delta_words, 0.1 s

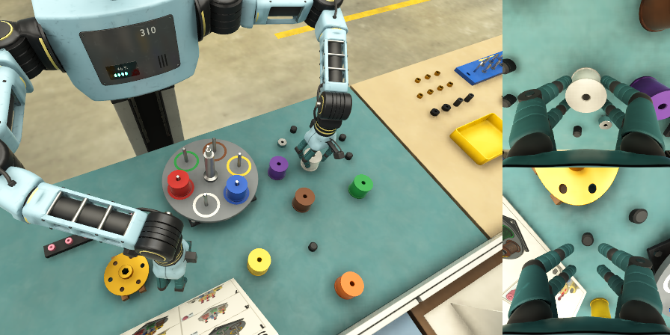R -122 725 170, 0 100 0, 6 0 100, 33, tips 19 -25 131, 19 24 131, -19 24 131, -19 -24 131. L 239 739 514, 0 100 0, -90 0 -44, 39, tips 19 27 131, 19 -28 131, -19 -28 131, -19 27 131. Base. Camera 783, 6 84 53, 100 -7 0

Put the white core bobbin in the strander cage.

R right 0 open 1t500500500i500500500m500501499r500500500 L up 22 tipaway 0 close 18t500478491i500534485m500534485r500467486 B500500500
